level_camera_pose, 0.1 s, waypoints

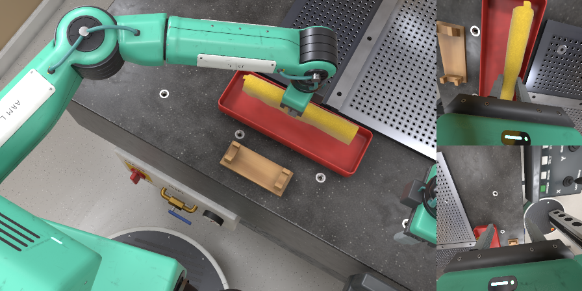R 308 736 131, 0 100 0, -45 0 -89, 70. L 158 873 394, 0 100 1, 49 -1 87, 27. Camera 1788, -1 94 33, 100 1 0
R577684283500600500455500411070 L540718349500600501549499587027

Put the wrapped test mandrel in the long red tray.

L539718348500600501549499587018
